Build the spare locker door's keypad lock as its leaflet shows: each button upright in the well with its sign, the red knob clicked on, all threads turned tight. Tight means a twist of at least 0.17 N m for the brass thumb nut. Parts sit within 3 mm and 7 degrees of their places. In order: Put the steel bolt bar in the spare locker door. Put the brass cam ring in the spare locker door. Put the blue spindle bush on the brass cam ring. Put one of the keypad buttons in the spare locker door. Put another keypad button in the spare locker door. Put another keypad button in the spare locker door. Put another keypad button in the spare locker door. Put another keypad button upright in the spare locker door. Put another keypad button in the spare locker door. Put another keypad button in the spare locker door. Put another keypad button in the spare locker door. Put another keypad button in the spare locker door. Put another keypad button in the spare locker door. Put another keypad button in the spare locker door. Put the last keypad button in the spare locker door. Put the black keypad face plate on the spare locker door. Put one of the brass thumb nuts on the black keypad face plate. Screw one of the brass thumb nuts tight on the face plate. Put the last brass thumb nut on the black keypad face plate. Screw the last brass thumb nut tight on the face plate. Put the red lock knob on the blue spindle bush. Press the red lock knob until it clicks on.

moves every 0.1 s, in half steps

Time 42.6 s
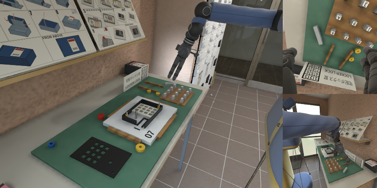C529 R553602518471595512477505403152t500408677i515590678m485590678e685522513

R452510478506488501500e460524511
R456508479508488502500e463518510
R458504480508490502500e467518509
R459502482508490502500e470518507
R461502481508490502500e466514506
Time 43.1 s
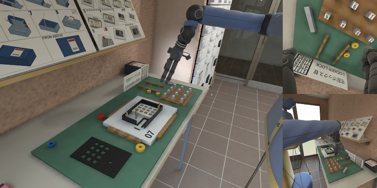C529 R540604513468594515487511401152t500408677i515590678m485590678e673528516

R465500483506492499500e471512508
R469498484506492499500e476510507
R473498485506492501500e479508503
R477496486506494501500e481502504
R480496489504494501500
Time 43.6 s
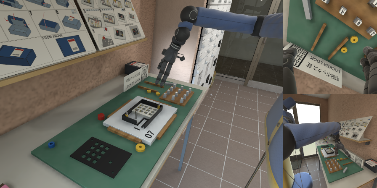C529 R532605510467593518494517402152t500408677i515590678m485590678e664530517

R482496490504496501500
R488496491504496501500
R491496494
hold
hold
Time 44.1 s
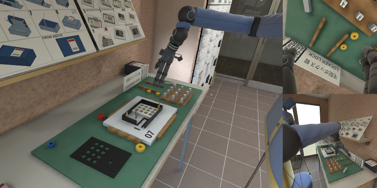C529 R528605509466592519497519402152t500408677i515590678m485590678e661531518

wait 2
R499496496
R499494494
hold
R501496494
R501496496
